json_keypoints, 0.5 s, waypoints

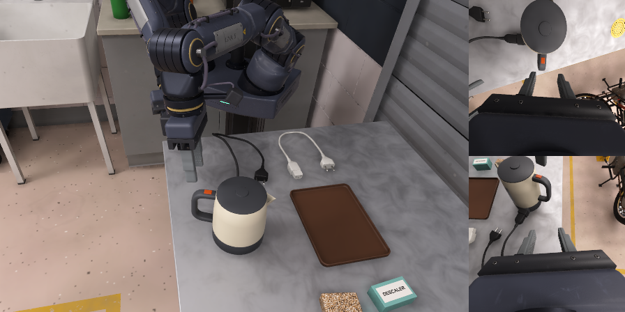R 570 155 135, 49 51 -70, 73 -68 2, 46. L 687 263 191, 9 18 -98, 93 33 15, 44. Camera 1094 533 648, -69 -32 -66, -46 89 5
{"right": {"points": [510.3, 93.2, 219.2, 545.5, 177.3, 134.5, 593.7, 132.7, 135.8]}, "left": {"points": [675.6, 242.0, 308.7, 716.5, 274.0, 195.9, 657.0, 252.7, 186.4]}}

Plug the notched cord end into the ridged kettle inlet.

{"right": {"points": [510.4, 93.3, 219.3, 545.6, 177.3, 134.5, 593.8, 132.7, 135.8]}, "left": {"points": [673.3, 240.1, 320.7, 717.2, 272.3, 209.2, 657.8, 251.5, 198.1]}}
